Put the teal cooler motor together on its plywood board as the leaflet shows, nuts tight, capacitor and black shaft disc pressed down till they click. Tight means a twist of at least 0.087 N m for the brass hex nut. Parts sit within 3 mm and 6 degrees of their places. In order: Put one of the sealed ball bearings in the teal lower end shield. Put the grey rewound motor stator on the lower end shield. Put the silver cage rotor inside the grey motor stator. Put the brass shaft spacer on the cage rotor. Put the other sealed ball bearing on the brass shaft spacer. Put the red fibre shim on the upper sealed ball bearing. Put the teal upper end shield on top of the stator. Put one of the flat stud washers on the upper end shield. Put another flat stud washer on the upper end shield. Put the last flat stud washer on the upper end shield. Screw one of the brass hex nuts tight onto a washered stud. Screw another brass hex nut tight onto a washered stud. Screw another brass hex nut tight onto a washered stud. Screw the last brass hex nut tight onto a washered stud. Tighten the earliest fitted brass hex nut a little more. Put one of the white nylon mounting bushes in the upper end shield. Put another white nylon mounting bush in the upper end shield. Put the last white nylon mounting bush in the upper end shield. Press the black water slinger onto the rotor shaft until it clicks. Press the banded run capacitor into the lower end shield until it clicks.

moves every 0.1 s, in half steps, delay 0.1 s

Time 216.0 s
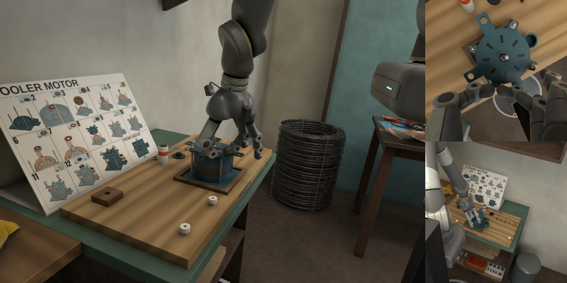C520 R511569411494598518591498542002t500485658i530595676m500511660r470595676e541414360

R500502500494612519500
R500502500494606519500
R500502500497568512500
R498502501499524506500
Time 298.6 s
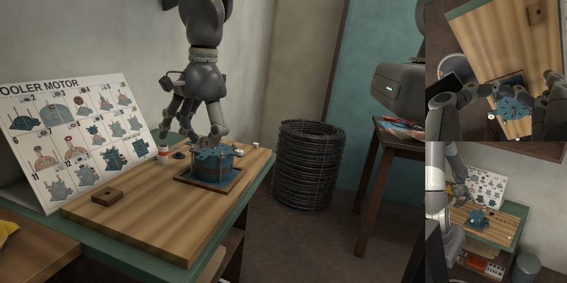C520 R496557399499600500431500572011t500480658i530601673m500514660r470601673e547406376

R506516553502472499500
R503520525500486500500
R503518508500494500500
R501512502
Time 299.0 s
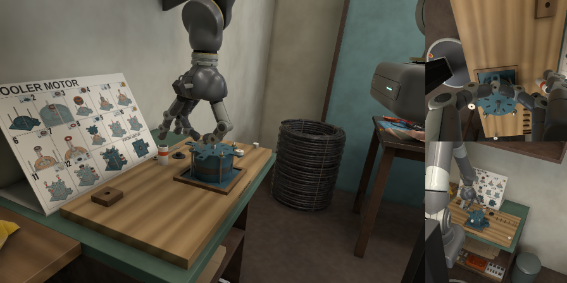C520 R497560408500600499419500558011t500480658i530601673m500514660r470601673e545408386

R500504500
hold
hold
R500510500
R500522500
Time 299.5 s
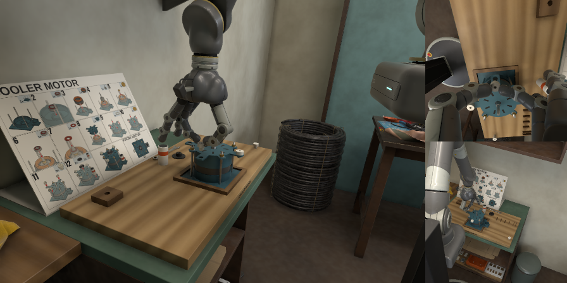C520 R497561408500600500418500558011t500480658i530601673m500514660r470601673e545408386

R501526502
R501524502
R500518500
R500514500
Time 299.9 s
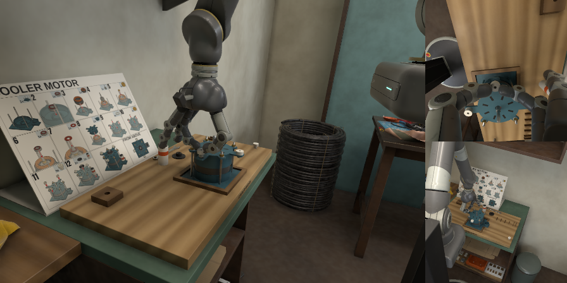C520 R497567409500600500418500558011t500480658i530601673m500514660r470601673e541411388

R500510500
hold
hold
Rt500503498m500496498
